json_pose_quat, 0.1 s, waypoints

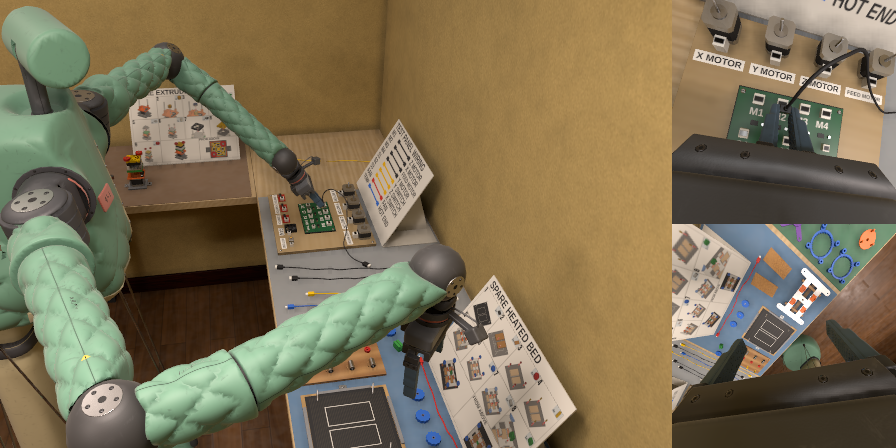R 729 -595 434, 0 0 -100, -65 -76 0, 110. L 739 531 65, 57 -1 -82, -1 -100 1, 14. Base. Camera 423 -1307 1246, 17 81 -56, 98 -19 2
{"right": {"position": [0.729, -0.595, 0.434], "rotation": [0.000, -0.939, 0.344, 0.000], "gripper": 0.110}, "left": {"position": [0.739, 0.531, 0.065], "rotation": [0.004, 0.954, -0.002, 0.300], "gripper": 0.014}, "base": [0.000, 0.000, 0.000]}

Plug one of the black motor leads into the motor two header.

{"right": {"position": [0.728, -0.595, 0.434]}, "left": {"position": [0.751, 0.532, 0.053], "rotation": [0.003, 0.955, -0.002, 0.298], "gripper": 0.000}}
